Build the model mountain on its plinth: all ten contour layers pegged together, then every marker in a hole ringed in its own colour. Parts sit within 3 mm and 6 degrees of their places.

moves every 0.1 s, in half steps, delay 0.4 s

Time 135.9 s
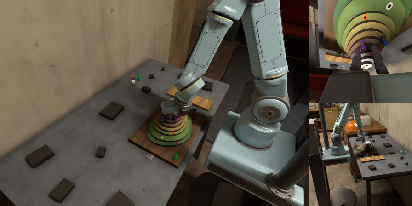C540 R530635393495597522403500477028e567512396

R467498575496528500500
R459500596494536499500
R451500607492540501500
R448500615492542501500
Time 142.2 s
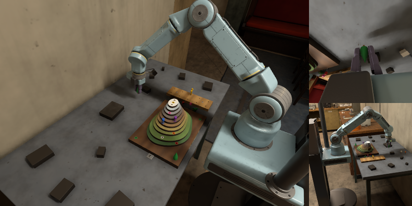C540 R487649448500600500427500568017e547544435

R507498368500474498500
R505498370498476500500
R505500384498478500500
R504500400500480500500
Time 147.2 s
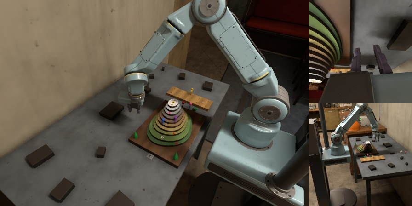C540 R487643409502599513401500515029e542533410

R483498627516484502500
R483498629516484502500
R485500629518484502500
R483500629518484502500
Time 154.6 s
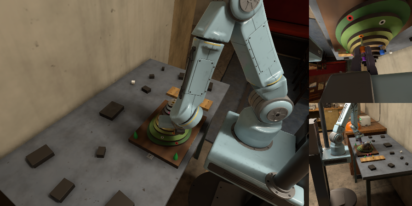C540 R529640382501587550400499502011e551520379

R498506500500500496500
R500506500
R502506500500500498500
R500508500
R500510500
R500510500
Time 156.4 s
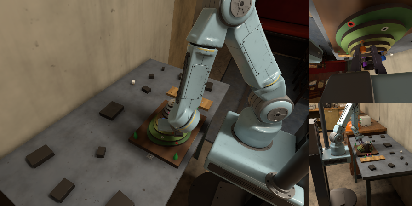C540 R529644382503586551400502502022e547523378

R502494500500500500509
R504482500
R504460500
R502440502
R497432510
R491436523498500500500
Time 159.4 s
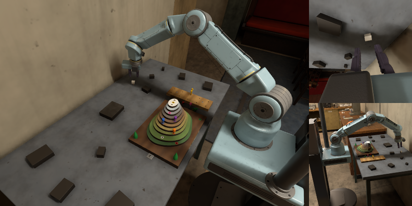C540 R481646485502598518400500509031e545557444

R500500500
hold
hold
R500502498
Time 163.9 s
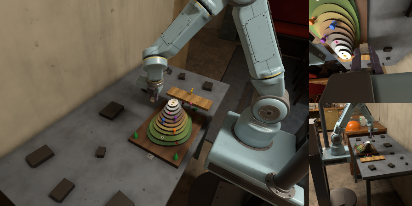C540 R507625404506598517410498543018e561516401

R512550463
R506530481500502500500
R503514494e488510503
R500504500
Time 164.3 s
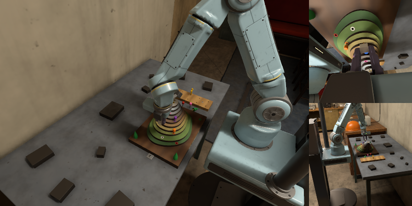C540 R515637381508598516414498551018e553519390

hold
hold
hold
hold
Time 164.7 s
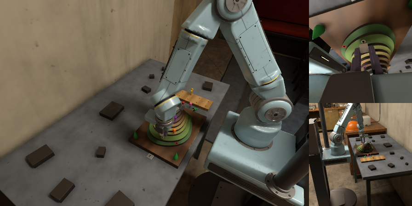C540 R517645376508598516415498552018e548523387

R502502500498500498500
R502504500498502498500
R500504502498502498500
R500502502
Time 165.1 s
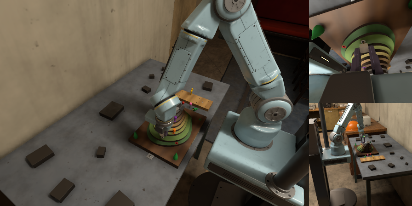C540 R517645376508598516415498552018e547523387

R502504500500500498500
R502506498
R500508500
R500510502
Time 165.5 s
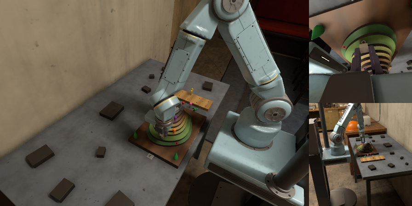C540 R517646376510598515415500553018e547523388

R500510500
R500510500
R500508500
hold
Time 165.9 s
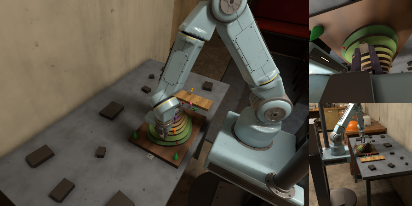C540 R517647376511598515415501553018e546524388

hold
R500502500500500500512
hold
R500500498
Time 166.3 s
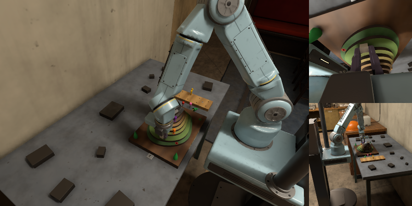C540 R517649376511598515415501553018e544525388

hold
hold
R500500500
hold
hold
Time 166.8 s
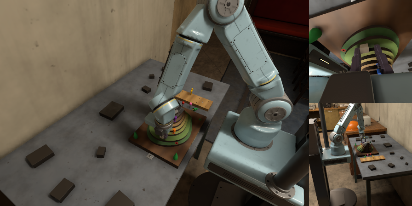C540 R517649376511598515415501553030e544525387

R502496500
R504488498
R502468498
R500448500
R500432502
R502426500
R500434500
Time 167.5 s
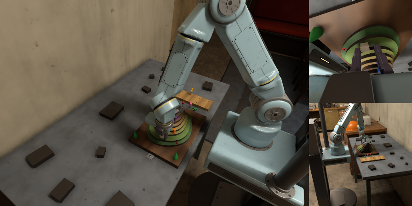C540 R517648376510598515415501553030e545524387

R500450500
R500472500
R500488500
hold
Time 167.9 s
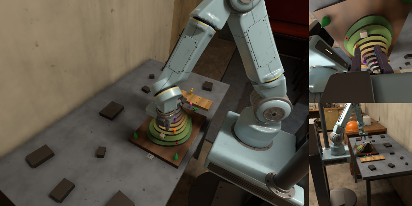C540 R518634376510598515415501553030e556517389

hold
hold
B500497500
B500491500
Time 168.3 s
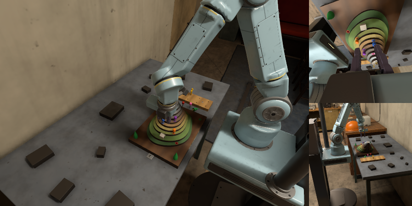C540 R518626376510598515415501553030e562514389

B500481500
B500471500
B500462500
B500455500
B500448501
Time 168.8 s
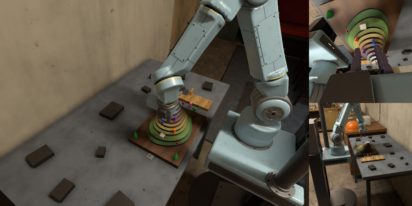C540 R518626377511598515415501553030e562514391

B500443501
B500438500
B500436500
B500435500
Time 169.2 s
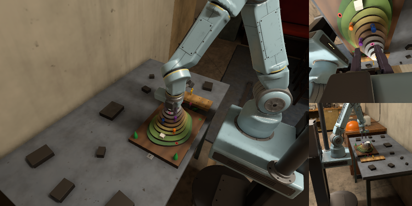C540 R526626391511598515415501553030e571514404

B500436501
B500437501
B500441500
B499446500
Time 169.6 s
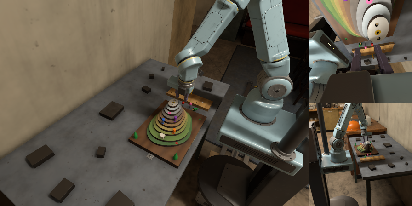C540 R540626414510598515415501553030e584514427

B499452500
B500459500
B500468500
B500477500
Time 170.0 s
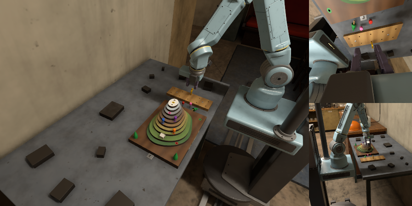C540 R555626437510598515415501553030e599514450

B500486500
hold
hold
hold
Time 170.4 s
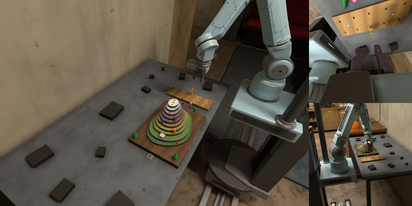C540 R565626453510598515415501553030e609514466

hold
hold
hold
R498500498500502500493
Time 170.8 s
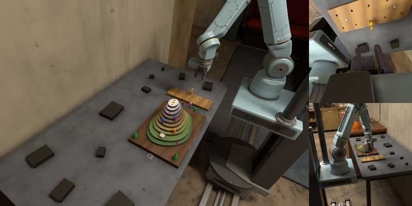C540 R566626456510598515415501553030e610514469

R497502494498502502500
R492508481496506504500
R486518468493512505500
R477538453491518507500
R472554444489520509500
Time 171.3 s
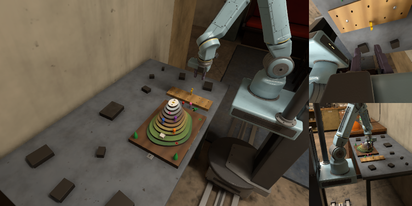C540 R566626455510598515416501554027e610514469

R470566442489520511500
R474572449491520511500
R480564461493514509500
R487550474495510506500
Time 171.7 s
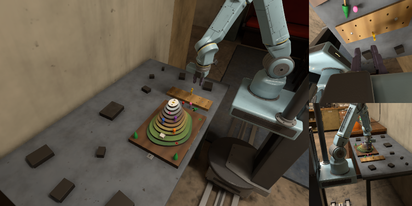C540 R562633447507599508422500562023e605516468

R493530487
R498514496
R500504500
hold
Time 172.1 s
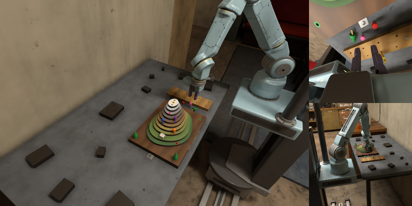C540 R557647437501600502430499571023e593525461

hold
hold
hold
R498502500500500502500
R496506500
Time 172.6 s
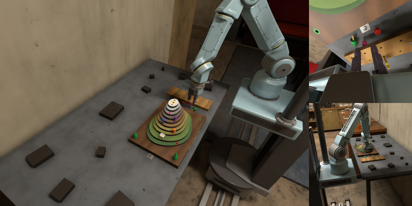C540 R557650436500600501431499572023e590528459

R496512500
R496516500498500502500
R498520500
R500520502
R498514500
R498506502
